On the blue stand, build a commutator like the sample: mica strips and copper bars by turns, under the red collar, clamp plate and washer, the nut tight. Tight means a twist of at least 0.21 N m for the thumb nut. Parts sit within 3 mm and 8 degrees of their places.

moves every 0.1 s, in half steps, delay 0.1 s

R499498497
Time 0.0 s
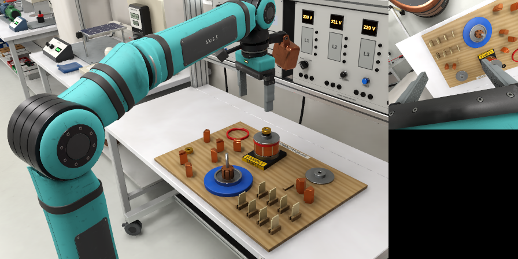C529 R532614493500600500457500590110

E495510
E483535
E469566
E458589
E456592
E466572
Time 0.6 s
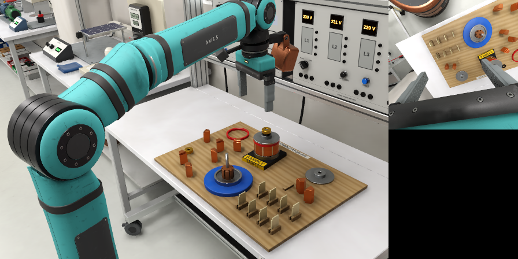C529 R532614493500600500457500590110

hold
hold
hold
hold
hold
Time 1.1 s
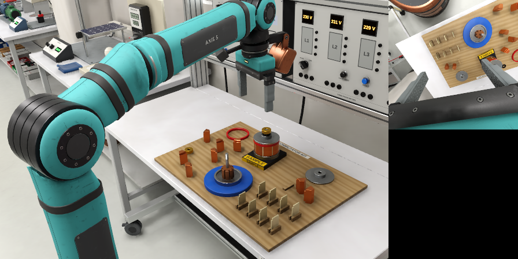C529 R532614493500600500457500590110

hold
R498498499500498500500
R496508498500488500500
R495520497500474500500
R491542496500448500500
R489558494500422500500
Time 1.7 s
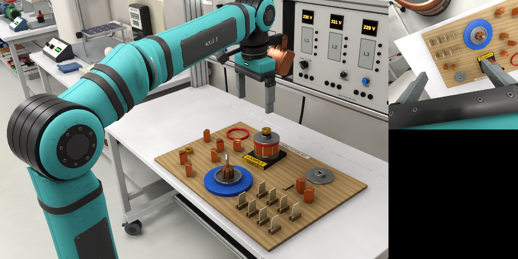C529 R532617493500600500449500586110

R484572495500396500500
R482578493500382500500
R481580493503374500500
R481578493503372501500
R483578494502370499500
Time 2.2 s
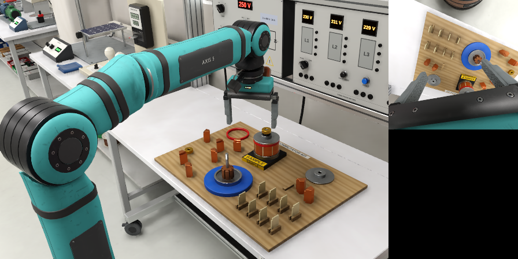C529 R529632492500600500404500527110

R482578493500370500500
R482580494500370500500
R481578494500370500500
R481578494500370500500
R481578493500370500460
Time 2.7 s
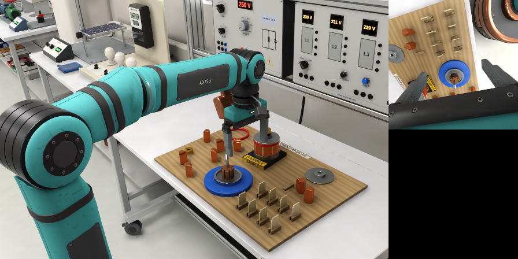C529 R525649491500600500421500438110

R481580493500372500460
R483580493501372502460
R481580493501372502460
R482578494500374500460
R484578495500386500470
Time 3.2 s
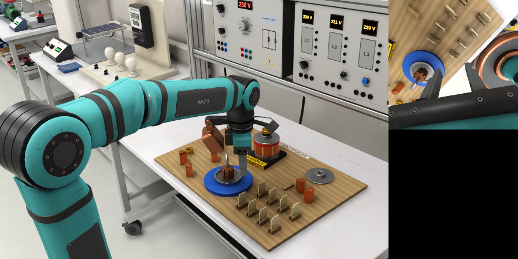C529 R522666490500600500503500400036

R487576494500404500500
R491566495500434500500
R493552497500460500500
R497530498500482500500
R497514498500492500500
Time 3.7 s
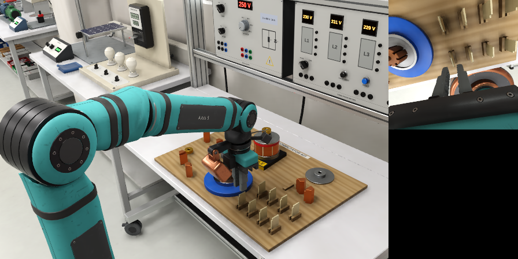C529 R520680490500600500555500417017

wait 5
R499496497
hold
hold
R498510499
R498524499
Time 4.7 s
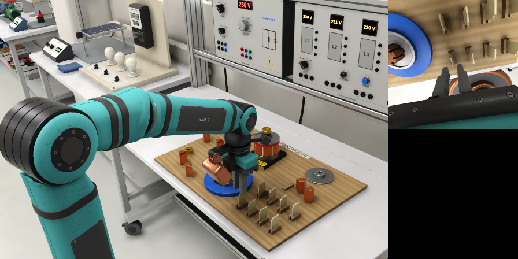C529 R520681489500600500557500418017

R498540499
R499546497
R499538497
R499522497
R500506500501502498500
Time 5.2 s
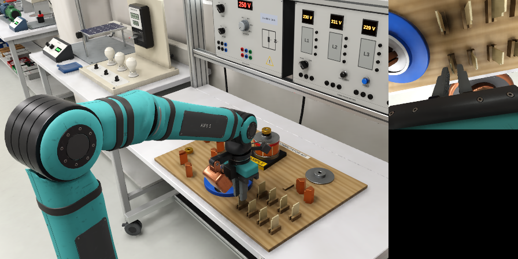C529 R520689489499600500557500418017

R498500499
hold
R498498499500500500483
hold
hold
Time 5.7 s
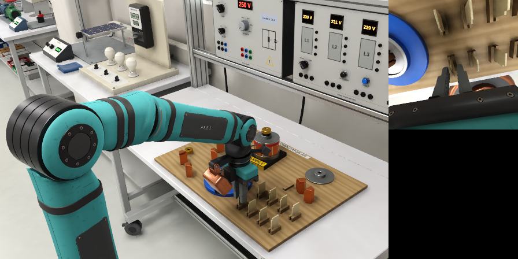C529 R520690490500600500556500417008

R499498497
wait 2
R498496499
R498484499
R498468499
R499440497
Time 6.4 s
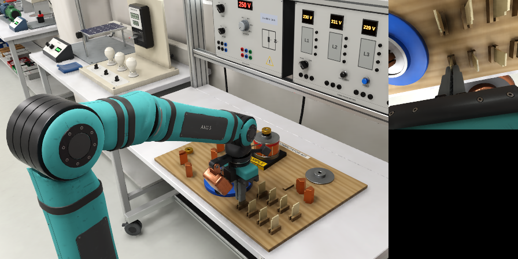C529 R520690490500600500556500417003

R502416501500504500500
R509398508500518500500
R515392520500538500500
R526390533500566500500
R532394548500592500500
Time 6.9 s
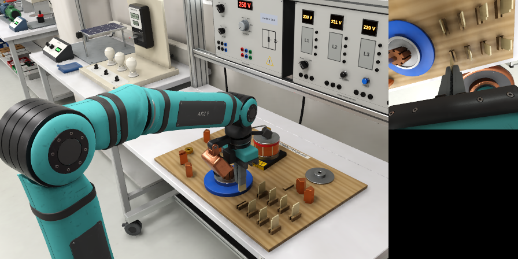C529 R521673491500600500549500413003

R535408559500612500500
R533428566500624500500
R524456565500628500500
R516478565500630500500
R506492564500628500500
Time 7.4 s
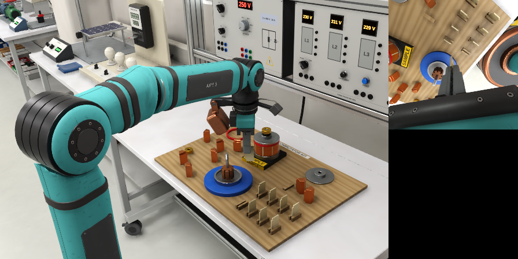C529 R527656503500600499475499403003

R497498565502628499500
R489498564502628499500
R481498563501630499500
R473496563501630498500
R463498563500628500500
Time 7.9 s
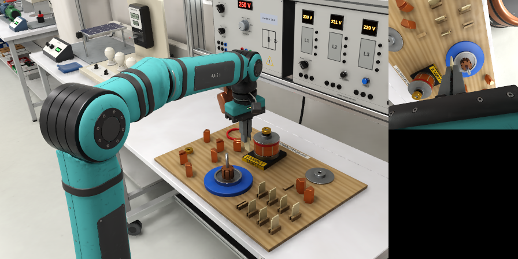C529 R527655516500600499408500461003

R457498558502620500500
R457498551502608500500
R463500538502584500500
R472508526500558500500
R484530514500532500500
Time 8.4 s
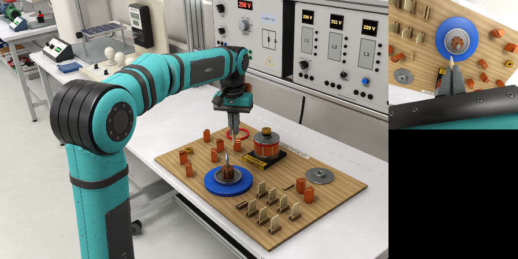C529 R519655528500600500409500542003

R493554504
R497576499
R498584497
R498570497
R501548497
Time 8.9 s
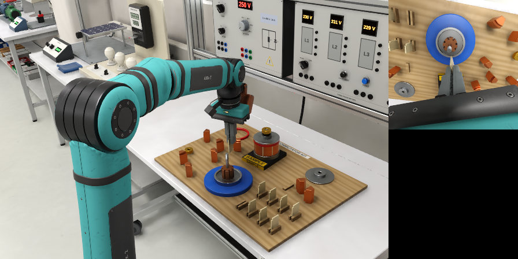C529 R517667530500600499416500554003

R501522497
hold
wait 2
R499500498
R499504498
R499508498502500499500
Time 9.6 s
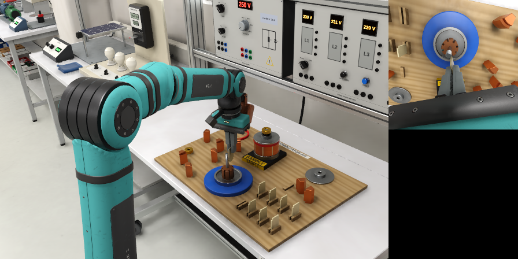C529 R517673530500600500416500554003

R499510498
R499512498
R499512498
R501512497
R501510497
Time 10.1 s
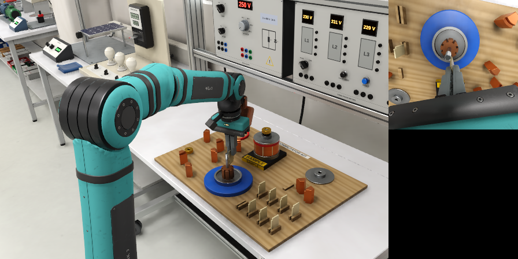C529 R517676530500600500416500554003

R499512498
R499512498
R499512498
R499512498
R498512497
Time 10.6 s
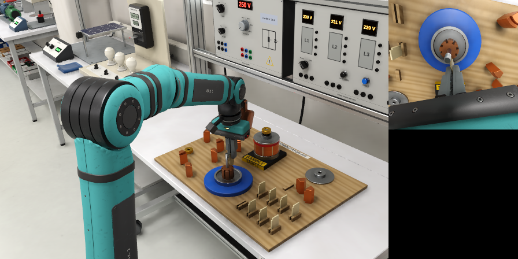C529 R517679530500600500416500554003

R498512497
R498512497
R498512497
R499512498
R499512498
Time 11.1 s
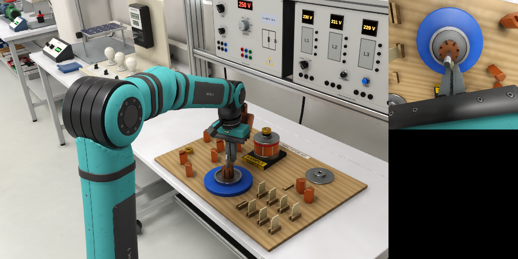C529 R517682530500600500416500554003

R499510498
R499508498
R499506498
hold
R499502498500500500510
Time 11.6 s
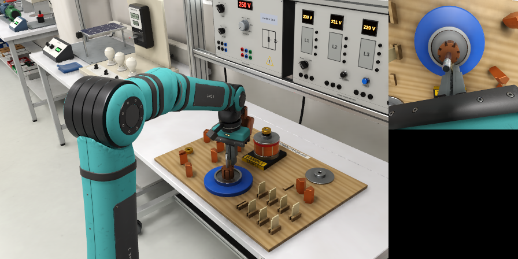C529 R517684530500600500416500554003

R499502498500500500507
hold
hold
hold
hold
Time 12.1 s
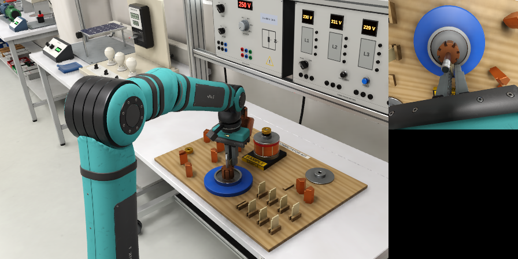C529 R517685530500600500416500554009

R501484497
R501468497
R501444497
R500430496
R506438487502504499500
R515458471500506500500
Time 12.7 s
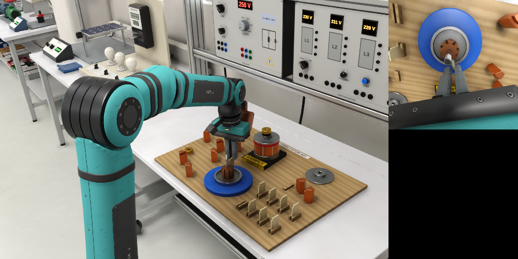C529 R517678530500600500416500554009

R535480444500514500500
R554492418500518500500
R570494393500524500500
R579496377500528500509
R584498370500530500500
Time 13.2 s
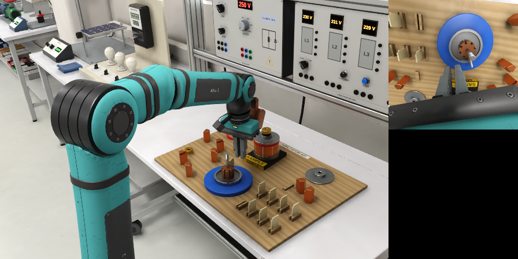C529 R525673519500600501421500562009

R585498366500532500500
R583498370499530499500
R579498376499528499500
R565498397499524499500
R551498423498518499500
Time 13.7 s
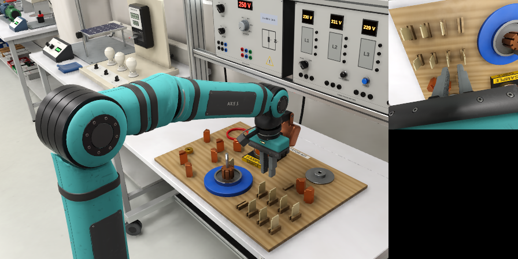C529 R542673493500600501437499577018

R531500453
R515508476
R503530492498502499500
R499550497
R498556499
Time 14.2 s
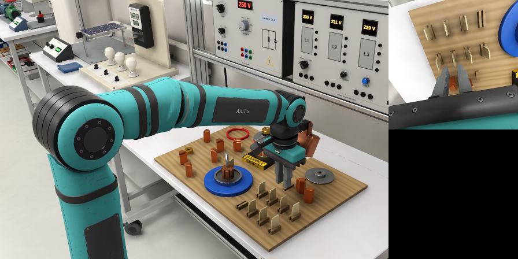C529 R549675482500600501443500582018

R498546499
R498526499
hold
hold
hold
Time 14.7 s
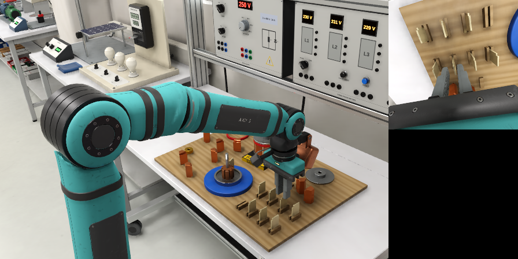C529 R549683482500600500443500582018

R498510499
R499524502
R499534502500498500500
R499534502
R498524499
R498514499
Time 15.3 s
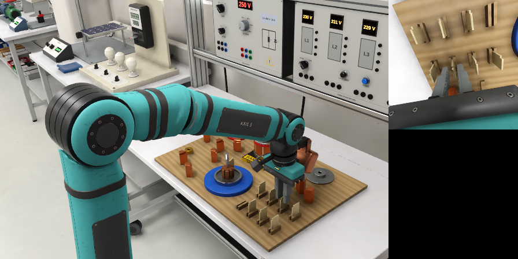C529 R549688483500600500443500582018

hold
R498500499500500500482
hold
hold
hold
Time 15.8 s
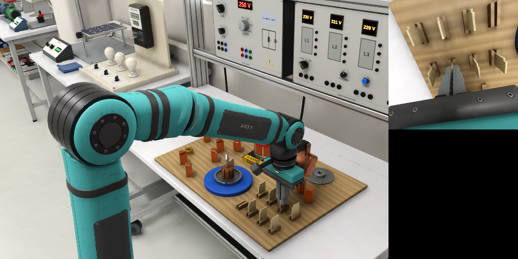C529 R549690483500600500443500582003

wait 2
R498496499
R498484499
R498468499
R498438499
R500416500500502500500
R496398512500510500500
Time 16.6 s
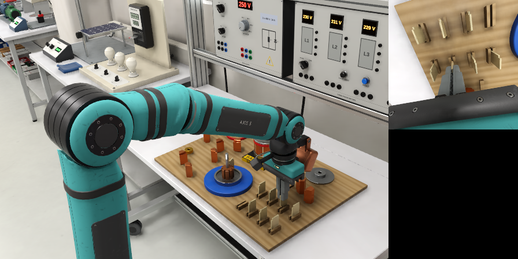C529 R549685483500600500443500582003

R495392531500526500500
R488390564500552500500
R480394592500578500500
R466412611500598500500
R455434618502610501500
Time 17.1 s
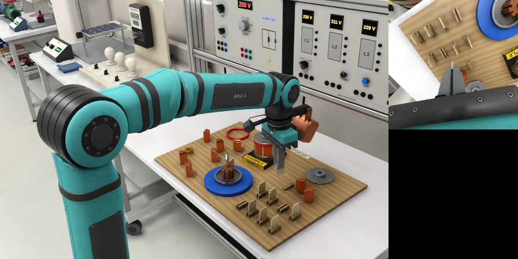C529 R547663494501600500471500596003

R441460616502614500500
R433478610502616500500
R420492601500616502500
R411498591501618502500
R400498583501616502500
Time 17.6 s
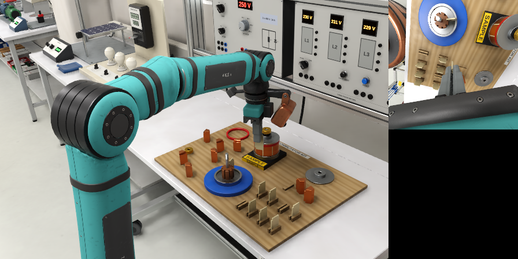C529 R534656517501600499550500587003

R391498571500614500500
R394498560500604500500
R409498543502584501500
R435500525502558501500
R464500510
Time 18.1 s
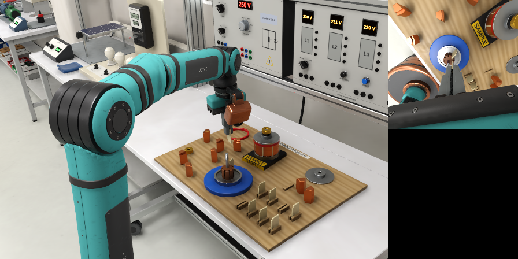C529 R514656531501600499595500530003

R485510502
R496528499
R498552498
R498576498
R498582498
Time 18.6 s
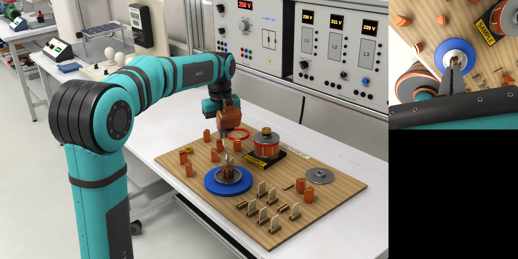C529 R511662532500600499598500522003

R498574498500502500500
R498550498
R498524498
hold
hold
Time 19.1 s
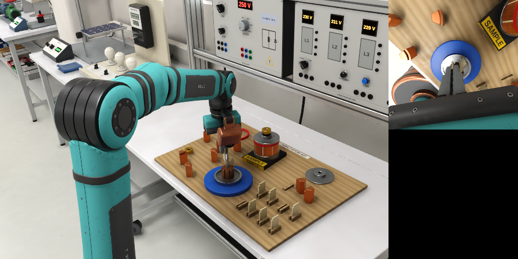C529 R511674532500600499598500521003

hold
R500500498
R501504496
R501508496502500500500
R501510496
R499512496
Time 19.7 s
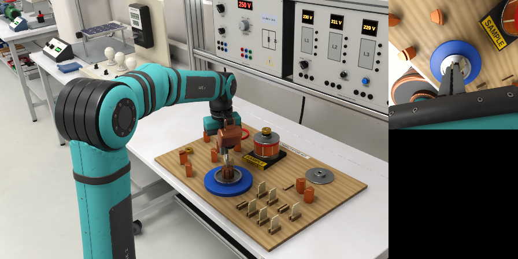C529 R511675532500600500598500521003

R499512496
R499512496
R500512498
R500512498
R498512498
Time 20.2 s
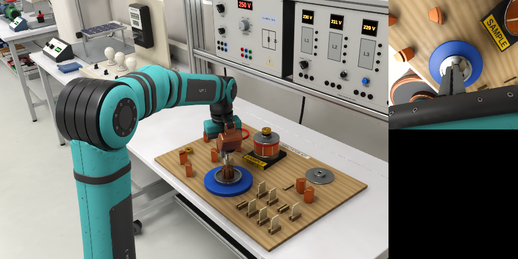C529 R511678531500600500598500521003

R499512496
R499512496
R500512498
R500512498
R500512498
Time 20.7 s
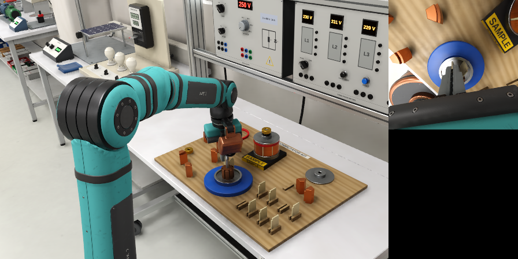C529 R511681531500600500598500521003

R498512498
R498512498
R498512498
hold
hold
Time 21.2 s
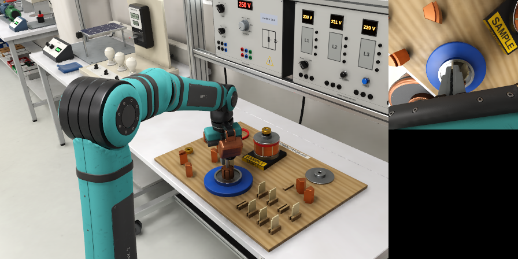C529 R511685531500600500598500521003

hold
R500500498500500500510
R500500498500500500507
hold
R498496498
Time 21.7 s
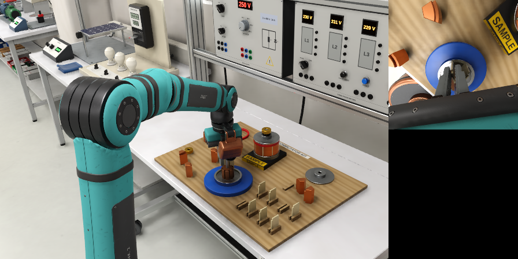C529 R511685531500600500598500521009

hold
hold
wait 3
R500484498
R500468498
R498444498
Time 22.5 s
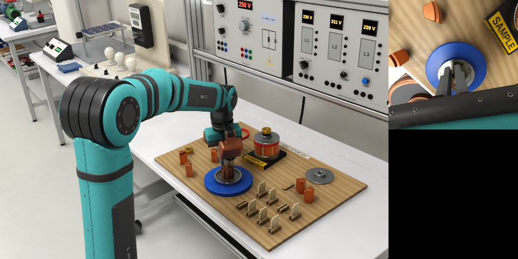C529 R511685531500600500598500521009

R497432497
R486440499
R469460502
R435482507500502500500
R405496512
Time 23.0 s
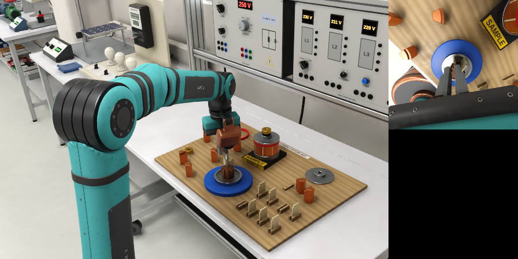C529 R509674531500600500598500521009

R378514517500504500500
R370530518500504500523
R385544515
R413548509
R446540504502502502500
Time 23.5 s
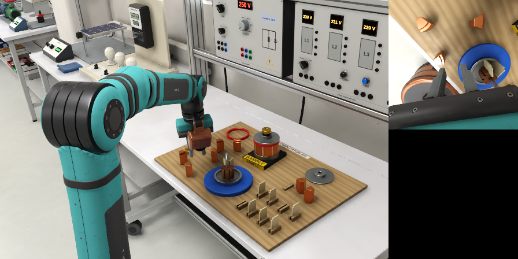C529 R487677535501600500598499519032

R473526501
R490512498
hold
R500500498500500500500
hold
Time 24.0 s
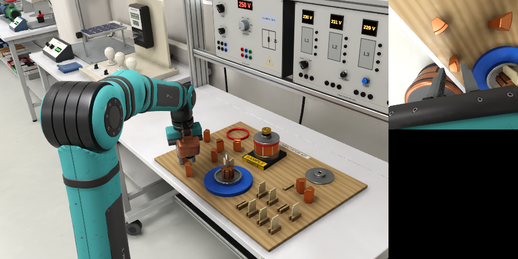C529 R480683535500600500598500518032

hold
hold
R498506498
R498514498
R498516498
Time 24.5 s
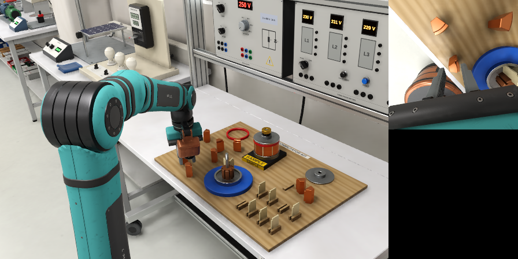C529 R480684536500600500598500518032

R498512498
hold
R500500498500500500468
hold
hold
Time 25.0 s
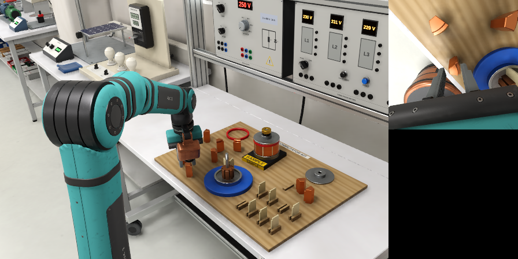C529 R480686536500600500598500518032

hold
hold
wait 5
R498496498
R500484498500498500500
R507466497500492500500
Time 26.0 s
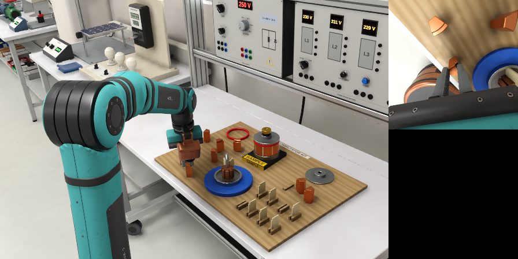C529 R480686536500600500598500518017

R525438494500474500500
R548414493500452500500
R576396491500422502500
R598394488499400502500
R610410487499386502500
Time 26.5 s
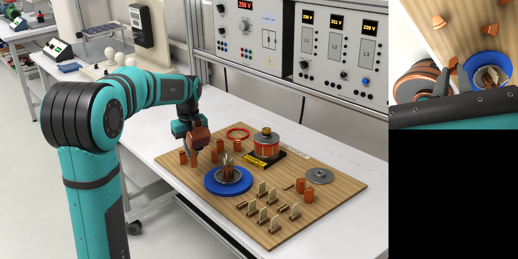C529 R487675535499600499592501540017

R615434487500382500500
R606460487499392499500
R593480488499406498500
R566492491499432498500
R543500494500456500500
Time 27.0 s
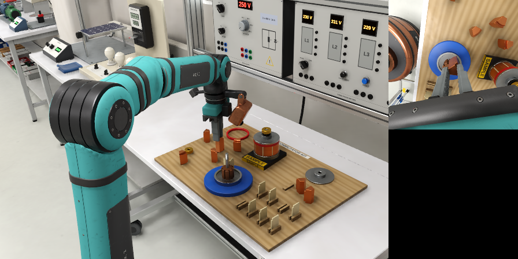C529 R509662533499600498537502593017

R520512497500478500500
R507526496
R502528498
R500520498
R500508498
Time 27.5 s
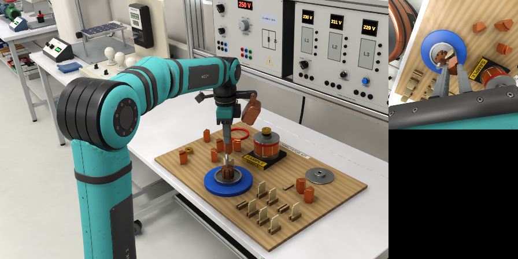C529 R514665532499600497517503598017

hold
hold
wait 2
R497500496
R497504496
R497508496
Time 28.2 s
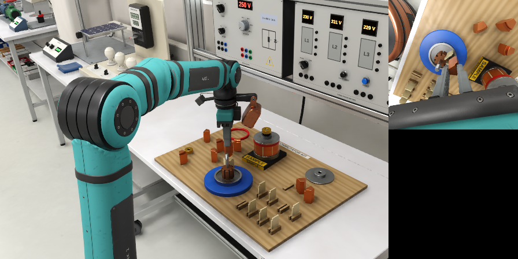C529 R514667532499600497518503598017

R500510498502500498500
R500510498
R499510496
R499510494
R499510494
